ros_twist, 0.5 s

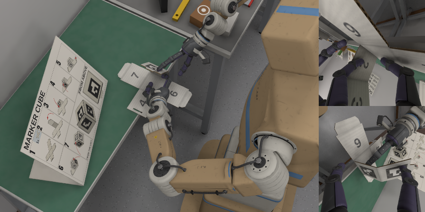R 412 -117 942, 46 62 -63, 38 51 77, 126, tips 0 -74 146, 0 77 146. L 455 -86 892, 32 -82 -48, 67 55 -49, 40, tips 0 29 146, 0 -27 146. Base. Camera 148 745 2398, 16 -43 -89, -94 -34 0

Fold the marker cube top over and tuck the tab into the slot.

right_twist: {linear: {x: 0.047, y: 0.022, z: -0.057}, angular: {x: 0.00, y: 0.00, z: 0.00}}
right_gripper: {position: 0.126}
right_thumb: {thumb_x: 0.000, thumb_y: 0.000, thumb_z: 0.000}
right_index: {index_x: 0.000, index_y: -0.007, index_z: 0.003}
left_twist: {linear: {x: 0.000, y: 0.000, z: 0.000}, angular: {x: 0.00, y: 0.00, z: 0.00}}
left_gripper: {position: 0.062}
left_thumb: {thumb_x: 0.000, thumb_y: 0.002, thumb_z: -0.001}
left_index: {index_x: 0.000, index_y: -0.006, index_z: 0.000}
cmd_vel: {linear: {x: 0.000, y: 0.000}, angular: {z: 0.000}}
